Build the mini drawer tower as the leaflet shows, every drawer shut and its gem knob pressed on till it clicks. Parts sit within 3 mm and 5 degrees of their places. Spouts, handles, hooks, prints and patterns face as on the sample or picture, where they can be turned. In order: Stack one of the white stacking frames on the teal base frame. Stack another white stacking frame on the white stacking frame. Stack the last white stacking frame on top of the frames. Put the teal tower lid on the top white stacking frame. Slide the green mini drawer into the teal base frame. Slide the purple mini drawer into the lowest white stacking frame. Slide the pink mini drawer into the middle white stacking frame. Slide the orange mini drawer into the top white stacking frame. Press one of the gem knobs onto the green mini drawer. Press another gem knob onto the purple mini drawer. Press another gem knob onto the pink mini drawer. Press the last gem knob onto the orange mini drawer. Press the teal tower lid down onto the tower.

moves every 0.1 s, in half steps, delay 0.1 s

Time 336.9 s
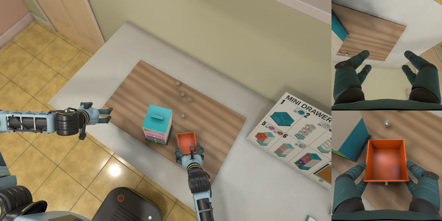C568 R525741303493573568599500511079t518452631i519547631m481547631r481452632e537711190 L430704337515585551404500528073t519545631i519455631m481456631r481545631e346657305

R480432447486508503500e523474487
R469428427480512505500
R456424416476516505500
R443422420476516505500
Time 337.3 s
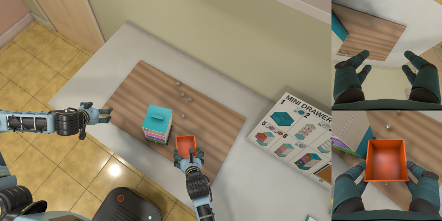C568 R522730295494577563600502507079t518452631i519547631m481547631r481452632e541707188 L430704337515585551404500528073t519545631i519455631m481456631r481545631e346657305

R423422437478518503500
R408426456482520503500
R397430476488520501500
R392436493496520498500e477494623
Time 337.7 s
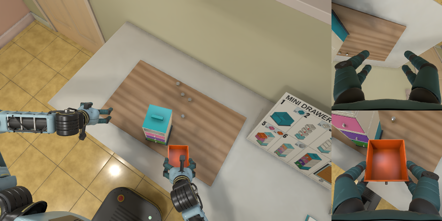C568 R510717283499584554600504496079t518452631i519547631m481547631r481452632e542706194 L430704337515584551404500528073t519545631i519455631m481456631r481545631e346657305

R394444509504520496500e475480623
R403452520514520493500e467476616
R417460532522518491500
R430466537528518491500
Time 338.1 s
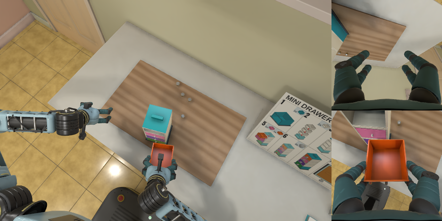C568 R492707284508584554599502483079t518452631i519547631m481547631r481452632e537704215 L430704337515584551404500528073t519545631i519455631m481456631r481545631e346657305

R449476534526514493500
R467484525522510495500
R485492515
hold
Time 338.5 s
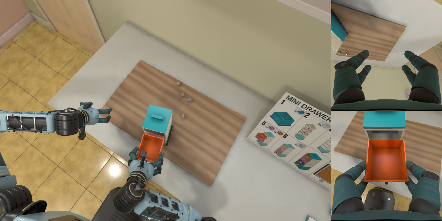C568 R482702291518575564596500474079t518452631i519547631m481547631r481452632e530702227 L430704338515585551404500528073t519545631i519455631m481456631r481545631e346657305

R500498498502500500500
hold
hold
R504502506
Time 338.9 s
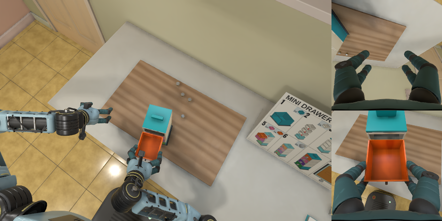C568 R481702291519573566596500473079t518452631i519547631m481547631r481452632e529702227 L430704337515585551404500528073t519545631i519455631m481456631r481545631e346657305

R507502518
R511502534
R514500543
R516500549e504488508
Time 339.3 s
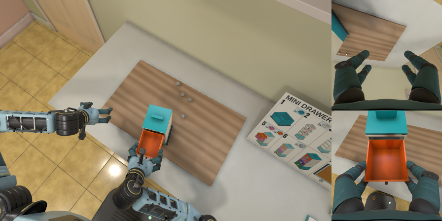C568 R482702295519573566596500473079t518452631i519547631m481547631r481452632e529702228 L430704337515584551404500528073t519545631i519455631m481456631r481545631e346657305

R516498551
R516498547 L500498496
R512498540
R509498524
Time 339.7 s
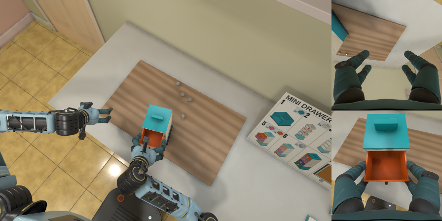C568 R485702304519573566596500473079t518452631i519547631m481547631r481452632e529700230 L430704337515585551404500528073t519545631i519455631m481456631r481545631e346657305

hold
hold
hold
hold
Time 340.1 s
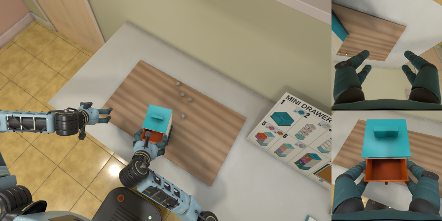C568 R486702307518573566596500473079t518452631i519547631m481547631r481452632e529699231 L430704337515585551404500528073t519545631i519455631m481456631r481545631e346657304

R500500496t500508500i500487500m500487500r500513500
R500502498t500499500i500499500m500499500r500499500
Rt500498500i500502500m500502500r500498500
R500500494t500496500i500504500m500504500r500496500
R495498478t500490500i500511500m500512500r500490500
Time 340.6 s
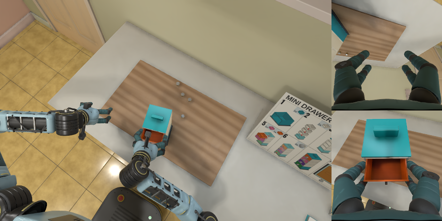C568 R486702307519573566596500473083t518450631i519549631m481548631r481449631e529700230 L430704337515585551404500528073t519545631i519455631m481456631r481545631e346657304

R490498460t500489500i500512500m500513500r500489500
R487500440t500493500i500509500m500509500r500493500
R489504428e513510477
R505510432
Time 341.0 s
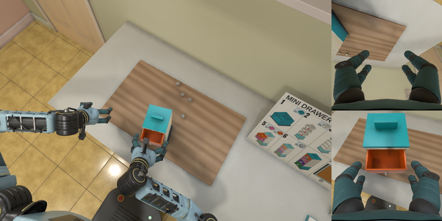C568 R484702301518572566596500473105t518439631i519560631m481560631r481439632e529701229 L430704337515585551404500528073t519545631i519455631m481456631r481545631e346657304

R524516443
R542520462
R551522480
R544514506
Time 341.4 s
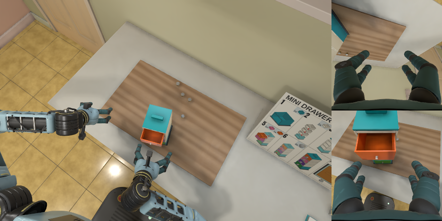C568 R489705292518572566596500473106t518439631i519561631m481561631r481439632e534703221 L430704337515585551404500528073t519545631i519455631m481456631r481545631e346658304

R531506531
R522498553e501486516
R521494565
R516494557
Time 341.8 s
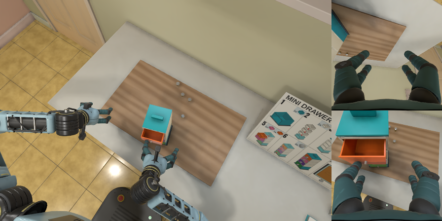C568 R494706298518573566596500473106t518439631i519561631m481561631r481439632e536702218 L430704337515584551404500528073t519545631i519455631m481456631r481545631e346657304

R514496539
R507496520
hold
hold
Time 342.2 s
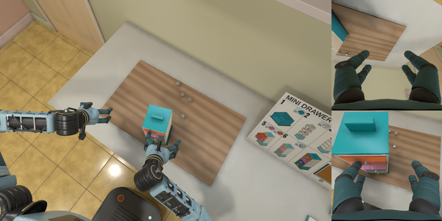C568 R497706305518573566596500473105t518439631i519561631m481561631r481439632e535701221 L430704337515585551404500528073t519545631i519455631m481456631r481545631e346657304

hold
R500500498
R500500496 L500498498500498500500t500494500i500505500m500506500r500494500
R497500488 L502496502500494496500t500488500i500511500m500512500r500488500
R495498478 L504492508498490492500t500488500i500511500m500512500r500488500
R493494472502498500500 L507488516495484484500t500488500i500512500m500512500r500488500
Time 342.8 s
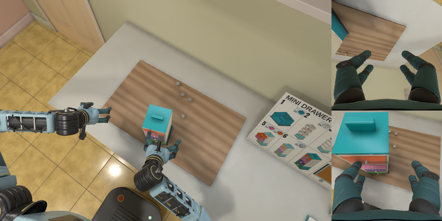C568 R496706304518573566596500473105t518439631i519561631m481561631r481439632e535701221 L430703338515584552403501526059t519537631i519461631m481462631r481538631e346657305

R493488470502496500500 L507484522493478478500t500488500i500512500m500512500r500488500
R497476478504492502500 L505480526491474472500t500488500i500512500m500512500r500488500
R501462488504490504500 L505478528489470468500t500488500i500513500m500512500r500488500
R508448504508486504500 L503476528487470469500t500495500i500512500m500511500r500489500
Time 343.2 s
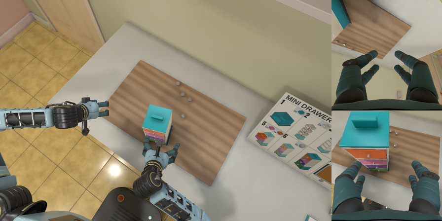C568 R495703300516571568597501476105t518439631i519561631m481561631r481439632e537701219 L431701342519585550402515512031t519522631i519475632m481476631r481524631e345657304

R513438517508484504500e516474503 L503476526485470469500t500494500i500506500m500506500r500494500
R519432533508482504500 L499476524483470471500t500499499i500502499m500501499r500498499
R524428547508482504500t500505500i500495500m500495500r500505500 L497476520481470471500t500494498i500507497m500507497r500493497
R524426555506482504500i500491500m500491500r500509500 L495476518479470473500t500499500i500502500m500501500r500499500
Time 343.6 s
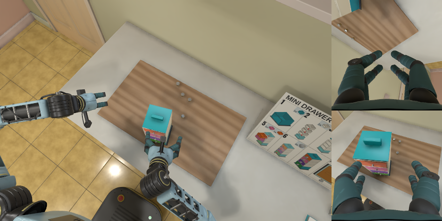C568 R498692304507569572599504486105t518439631i519561631m481561631r481439632e539697220 L432697347526585546406533492017t519516631i519483631m481483631r481517631e344658303

R525428559506482502500t500505500i500496500m500496500r500503500 L493476516477470473500t500495499i500509498m500509498r500492498
R520432551506484502500t500505500i500497500m500497500r500503500 L489474514475470475500t500491496i500515494m500514494r500486494
R516440543506486500500t500501500r500500499 L487474513473470475500t500487494i500519491m500519491r500481491
R509452530504490500500t500504501i500492501m500492501r500508501 L486472511473472477500t500504502i500494502m500494502r500505502
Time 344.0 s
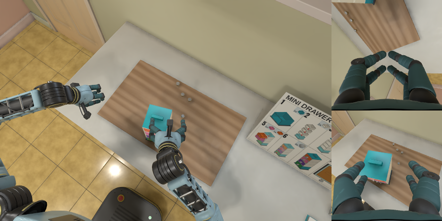C568 R501680315499567574600506496092t518446631i519554632m481554632r481445632e539691225 L430693350532586538416545469000t519508628i519494628m481494627r481507628e342658302

R507464518502492500500t500502500i500498500m500498500r500503500 L486472507471472479500m500491504
R504478508t500506501i500494501m500494501r500506501 L484472507471472481500
Rt500500499i500501499m500501499r500499499 L482472505469472483500e498488496
Rt500504500i500493500m500493500r500507500 L480472503467470483500r500502501e500490498
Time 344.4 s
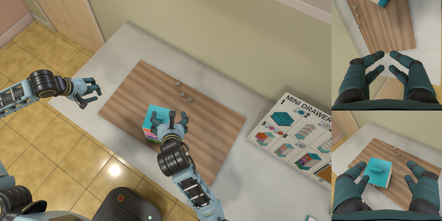C568 R502675318495566575600506501083t518450632i519550632m481550632r481451632e538687229 L428688352538588529430548447011t519514631i519487630m481486631r481513630e341658301

R500498496t500498499i500503499m500503499r500498499 L480470501467470485500
Ri500503499m500503499 L478468497467470487500
L478466493468470489500
L474464489468468493500
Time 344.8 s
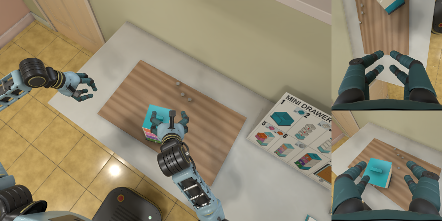C568 R502674318495566575600506501085t518449631i519550631m481550631r481450631e538687229 L424683352542589518446541427012t519514631i519486631m481486631r481514631e341657300

L471464483468468495500
Rr500499500 L467464479470468497500
L467466475474470499500
L471472475478476501500
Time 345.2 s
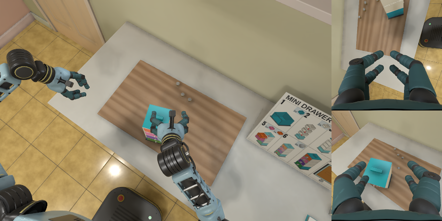C568 R502674318495566575600506501087t518449631i519552631m481552631r481449631e538687229 L419677349542590509463527411012t519514631i519486631m481485631r481514631e340656300

L479480479484482503500
L487488487
hold
hold
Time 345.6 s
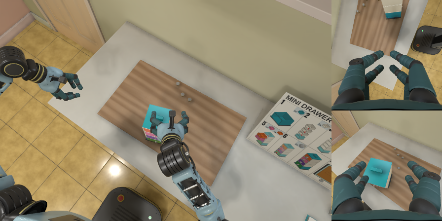C568 R502674318495566575600506501087t518449631i519552631m481552631r481449631e538687229 L415674346541591506472518406012t519514631i519486631m481485631r481514631e339655299

hold
L502498496 B503500500
B511499500
B524498500
B535497500
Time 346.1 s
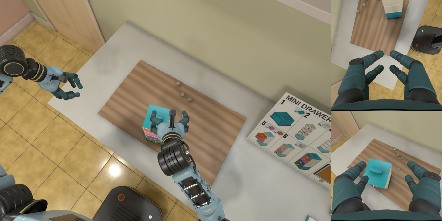C568 R503674320496566575600506501087t518449631i519552631m481552631r481449631e539687230 L416673348541591506472518406012t519514631i519486631m481485631r481514631e340655300

B544496500
B549496500
B550496500
B547496499
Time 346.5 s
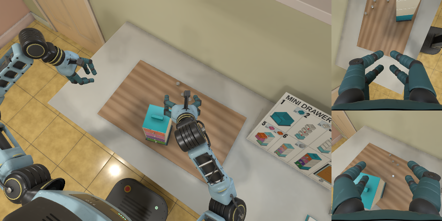C568 R515675337495566575600506501087t518449631i519552631m481552631r481449631e549687244 L428674364540591505472518406012t519514631i519486631m481485631r481514631e350655314

B540497499
B530498500
B519499500
hold
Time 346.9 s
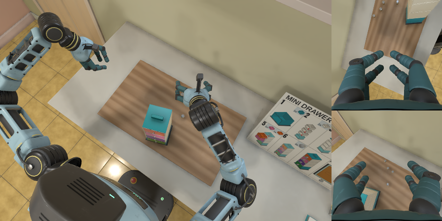C568 R524675349495566575600506501087t518449631i519552631m481552631r481449631e559687258 L437674377540591505472518406012t519514631i519486631m481485631r481514631e360655328

hold
hold
hold
hold
